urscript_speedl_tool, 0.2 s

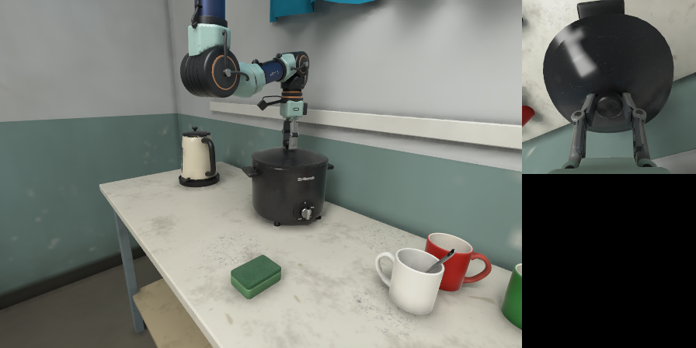R 93 162 816, 0 100 0, -28 0 96, 43. Base. Camera 396, 0 31 95, 100 -1 0

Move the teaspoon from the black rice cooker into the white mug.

speedl(in_tool([0.000, 0.002, 0.008, 0.00, 0.00, 0.00]), a=5)
rq_move(69)
set_base([0.000, 0.000, 0.00])
